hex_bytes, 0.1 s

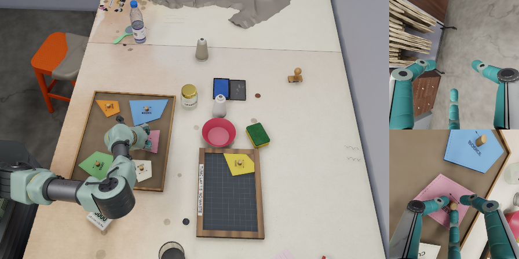R -205 1205 696, 23 85 48, 96 -26 1, 24, tips 0 -19 146, 18 10 146, -18 10 146. L -1314 1098 785, -72 61 33, 64 40 66, 73, tips 0 45 146, 39 -22 146, -39 -22 146. Base. Camera 1987, -1 85 52, 100 1 0

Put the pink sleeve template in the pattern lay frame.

800800800800800800E2480080D7FF7F380080080D8008008008008008008008007C1800800800800800800800800800800800800
